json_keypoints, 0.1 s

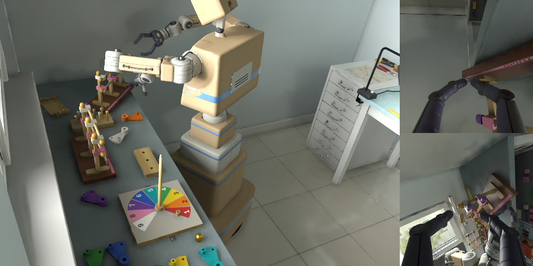R 534 -4 220, 39 84 -38, -47 -17 -87, 50, tips 0 -34 146, 0 33 147. L 477 88 47, 69 -33 -64, 44 90 0, 6, tips 0 16 144, 0 -6 145. Base. Camera -777 1424 1051, 42 -70 -58, -82 -57 9
{"right": {"points": [486.9, -104.8, 265.2, 550.1, 2.0, 250.1, 517.3, -9.9, 189.8], "thumb": [0.0, -33.7, 146.2], "index": [0.0, 32.6, 146.7]}, "left": {"points": [394.6, 127.9, 124.5, 483.0, 99.7, 47.3, 471.9, 76.7, 47.2], "thumb": [0.0, 16.0, 143.7], "index": [0.0, -6.2, 145.4]}, "base": [0.0, 0.0, 0.000]}

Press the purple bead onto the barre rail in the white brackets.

{"right": {"points": [486.9, -104.8, 265.4, 550.2, 2.0, 250.2, 517.2, -10.1, 189.6], "thumb": [0.0, -33.8, 146.2], "index": [0.0, 32.8, 146.3]}, "left": {"points": [394.6, 127.9, 124.5, 481.8, 97.2, 47.3, 473.1, 79.2, 47.2], "thumb": [0.0, -8.4, 131.1], "index": [0.0, 25.8, 121.7]}, "base": [-0.1, 0.0, 0.000]}
